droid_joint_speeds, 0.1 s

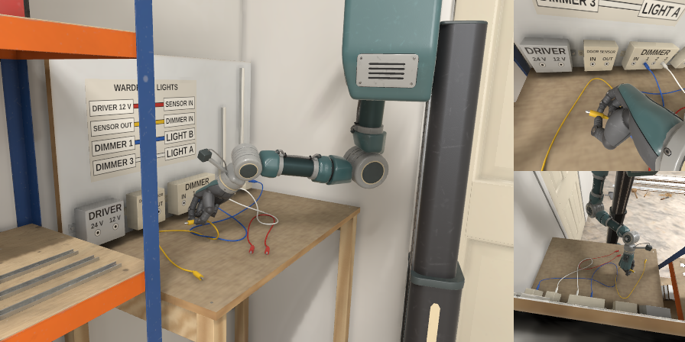R joints -1 11 -30 104 -18 -67 89, 478 -42 65, 25 39 -89, 73 -67 -9, 1, tips 18 35 106, 19 56 108, 6 45 63, -10 43 56, -22 42 51. Torso joints 914. Base. Camera 19 924 442, 28 -94 -21, -96 -29 2

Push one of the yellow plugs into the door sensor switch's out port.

[0.48, -0.04, -0.21, -0.37, -0.19, -0.82, 1.17, 1.00, 0.000, 0.000, 0.000, 0.000, 0.000, 0.000, 0.000, 0.000, 0.000, 0.000, 0.000, 0.000, 0.000, 0.000, 0.000, -0.011, 0.000, 0.000, 0.00]
